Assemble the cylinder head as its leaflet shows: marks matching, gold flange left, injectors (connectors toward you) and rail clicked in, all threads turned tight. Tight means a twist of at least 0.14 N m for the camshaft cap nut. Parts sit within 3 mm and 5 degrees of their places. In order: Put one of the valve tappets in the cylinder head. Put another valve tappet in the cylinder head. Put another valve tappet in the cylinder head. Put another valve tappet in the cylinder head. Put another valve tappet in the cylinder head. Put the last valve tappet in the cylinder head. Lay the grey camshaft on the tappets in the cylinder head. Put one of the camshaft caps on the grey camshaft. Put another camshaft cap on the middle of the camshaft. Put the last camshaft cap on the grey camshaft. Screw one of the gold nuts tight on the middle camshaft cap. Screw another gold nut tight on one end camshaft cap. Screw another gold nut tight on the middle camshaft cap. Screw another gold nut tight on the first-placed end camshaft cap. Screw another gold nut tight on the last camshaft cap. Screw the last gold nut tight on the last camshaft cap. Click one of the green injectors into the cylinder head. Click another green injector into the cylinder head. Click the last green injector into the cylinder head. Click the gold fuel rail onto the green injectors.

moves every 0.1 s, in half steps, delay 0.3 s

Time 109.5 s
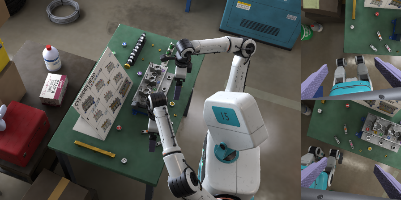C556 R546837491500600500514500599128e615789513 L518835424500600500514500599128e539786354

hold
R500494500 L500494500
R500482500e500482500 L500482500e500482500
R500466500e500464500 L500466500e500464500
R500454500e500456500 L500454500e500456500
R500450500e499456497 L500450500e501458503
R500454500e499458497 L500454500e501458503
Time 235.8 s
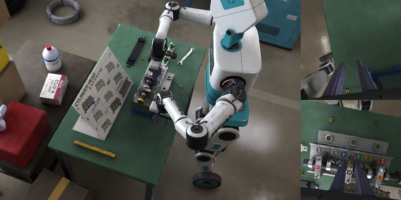C556 R523890544499600500490500401021e544833616 L531905476500600500406500534032e559811411

R500500500498384499500
R502500501500384500500
R500500500500384500500
R500500500500384500500
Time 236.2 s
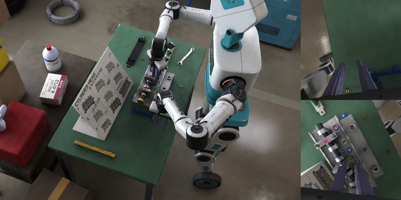C556 R523890544499600500569500428021e544832617 L531905476500600500406500534032e559811411

R500498500500386500500
R500498500500384500500
R500500500500384500500
R500502500500384500500
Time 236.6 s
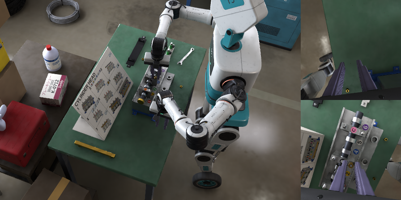C556 R523890545500600499600500507021e544831617 L531905476500600500406500534032e559811411

R500500500500384500500
R500500500500386500500
R500500500500386500500
R500500500500384500500
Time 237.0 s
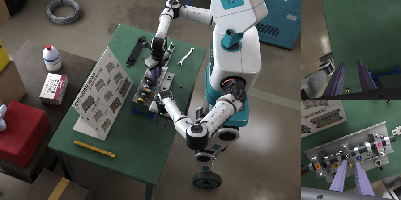C556 R523890544500600499558500581021e544830617 L531905476500600500406500534032e559811411

R500500500500384500500
R500500500502384501500
R500500500502392501479
R500500500500434500500
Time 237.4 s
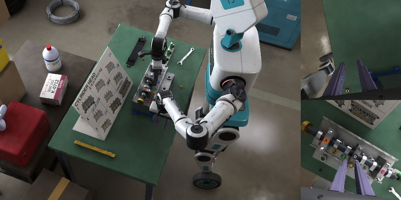C556 R523890545501600499465501594021e544830617 L531905476500600500406500534032e559811411

R500500500500476500500
hold
hold
hold
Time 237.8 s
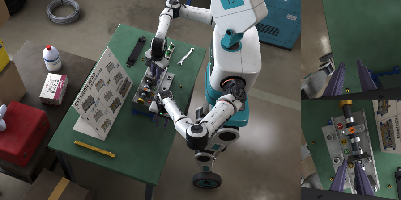C556 R523890544500600500424500565013e544829616 L531905476500600500406500534032e559811411

R500500500500510500500
R500500500500550500500
R500500500500592500500
R500500500500610500500
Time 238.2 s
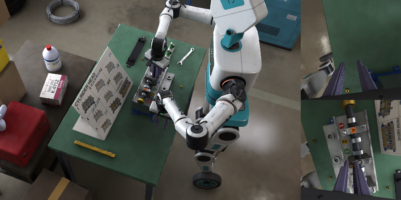C556 R523890544500600500425500566012e544829616 L531905476500600500406500534032e559811411

R500500500500614500500
R500500500500616500500
R500500500500616500500
R501500498500616500500
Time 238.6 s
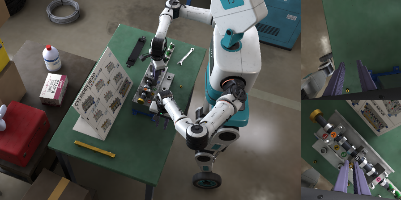C556 R523890545500600500492500600012e544830616 L531905476500600500406500534032e559811411

R501500498500616500500
R501500498500614500500
R501500498500614500500
R501500498500616500500
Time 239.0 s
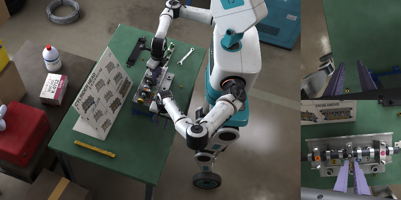C556 R523890545500600500571500570012e544831617 L531905476500600500406500534032e559811411

R501500498500616500500
R499500497500616500500
R499500497500616500500
R499500497499616502500
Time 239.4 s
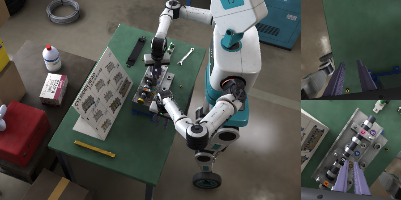C556 R523890545500600500600500491012e544831617 L531905476500600500406500534032e559811411

R498500499499614502500
R498500499500614500500
R498500499500616500500
R498500499499616502500
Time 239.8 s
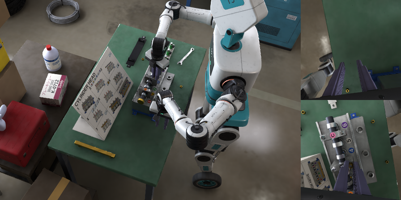C556 R523890545500600500557500418012e544832616 L531905476500600500406500534032e559811411

R498500499500616500500
R498500499500616500500
R498500499502616501500
R498500499502616501500
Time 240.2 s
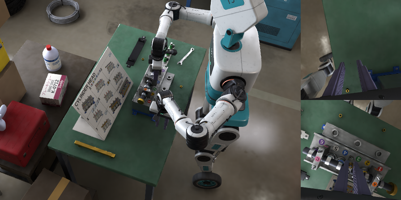C556 R523890545500600500474500404012e544834616 L531905476500600500406500534032e559811411

R497500501500608500500
R499500502500566500500
R499500502500524500500
hold
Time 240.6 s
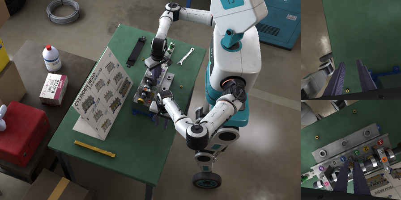C556 R523890544500600500410500456012e544835615 L531905476500600500406500534032e559811411

hold
R499500502500500500510
R499500502500500500509
hold
R500500500
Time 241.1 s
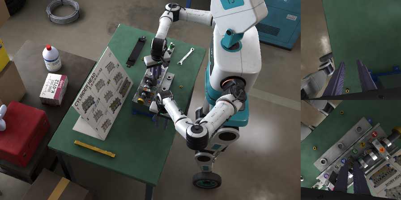C556 R523890544500600500406500466012e544835616 L531905476500600500406500534032e559811411

R501500498500490500500
R501500498500450500500
R500500500500408500500
R500500500500390500500
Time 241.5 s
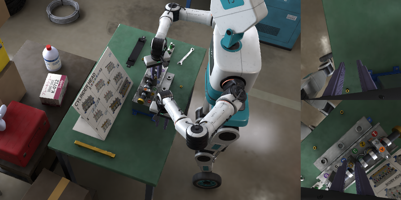C556 R523890545500600500407500464021e544835616 L531905476500600500406500534032e559811411

R500500500500386500500
R500500500500384500500
R500500500500384500500
R500500500500384500500
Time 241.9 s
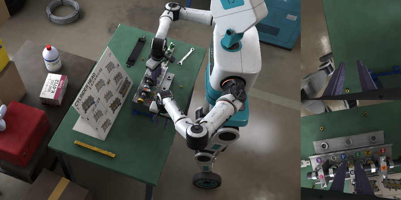C556 R523890545500600501458500409021e544834616 L531905476500600500406500534032e559811411

R500500500500384500500
R500500500498384499500
R500500500498384499500
R500500500500386500500
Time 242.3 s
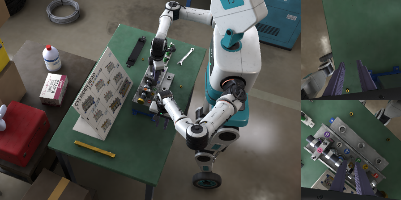C556 R523890545500600500543501410021e544832616 L531905476500600500406500534032e559811411

R501500498500386500500
R501500498500384500500
R500500500500384500500
R500500500500384500500
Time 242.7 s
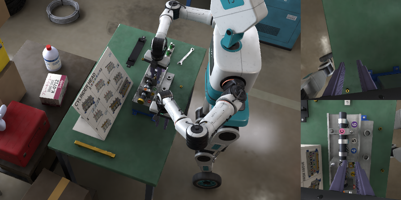C556 R523890544500600500597500474021e544832616 L531905476500600500406500534032e559811411

R500500500500384500500
R500500500500384500500
R500500500500386500500
R500500500500386500500
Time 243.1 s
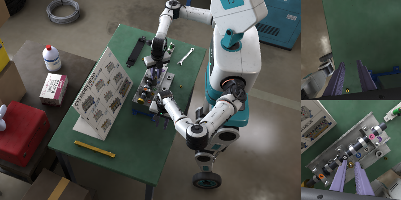C556 R523890544500600500581500558021e544831616 L531905476500600500406500534032e559811411

R499500502501384498500
R499500502501384498500
R500500500500384500500
R501500498500384500500
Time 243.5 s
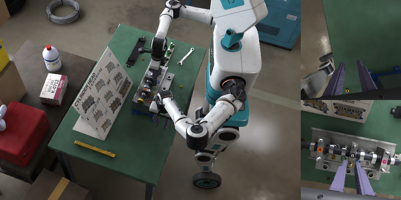C556 R523890545501600500508500600021e544830616 L531905476500600500406500534032e559811411

R500500500500392500479
R500500500500434500500
R500500500500476500500
hold
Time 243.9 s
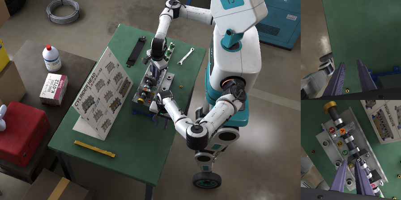C556 R523890545501600500430500572021e544830616 L531905476500600500406500534032e559811411

R500500500500508500500
R500500500500550500500
R500500500500594500500
R500500500500612500500
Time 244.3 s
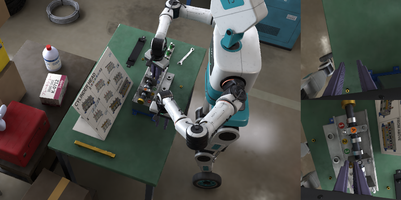C556 R523890545501600500428500569012e544830616 L531905476500600500406500534032e559811411

R500500500500614500500
R500500500500616500500
R500500500500616500500
R500500500500616500500
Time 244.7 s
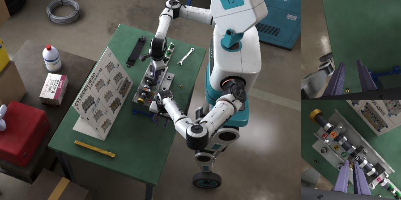C556 R523890545501600500492500600012e544830616 L531905476500600500406500534032e559811411

R500500500500616500500
R501500498500614500500
R501500498500614500500
R501500498500616500500
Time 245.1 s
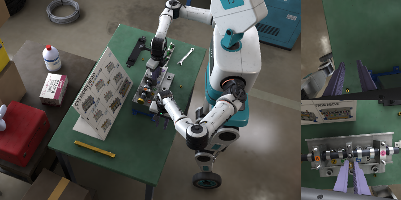C556 R523890545501600499571500570012e544831617 L531905476500600500406500534032e559811411

R500500500500616500500
R498500499500616500500
R498500499500616500500
R498500499500616500500
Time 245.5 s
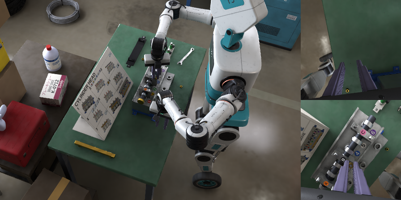C556 R523890545500600499598500480012e544832617 L531905476500600500406500534032e559811411

R498500499500614500500
R498500499502614501500
R498500499502616501500
R498500499502616501500
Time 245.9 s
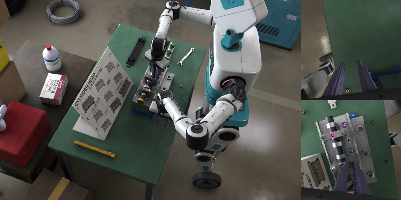C556 R523891545500600499557500418012e544833617 L531905476500600500406500534032e559811411

R498500499499616502500
R498500499499616502500
R498500499500616500500
R500500500500616500500e499498497
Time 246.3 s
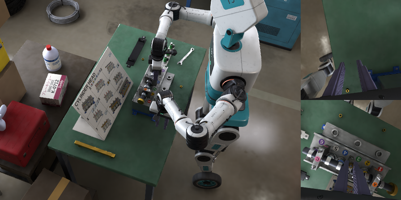C556 R523891545500600500474500404012e544834616 L531905476500600500406500534032e559811411

R500500500500608500500
R500500500500566500500
R500500500500524500500
hold
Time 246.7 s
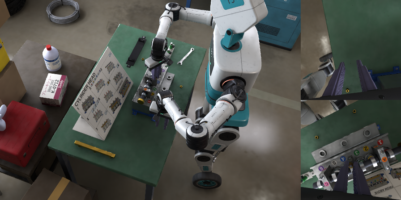C556 R523891545500600500410500456012e544834616 L531905476500600500406500534032e559812411

hold
R500500500500498500510
R500500500500498500509
hold
hold
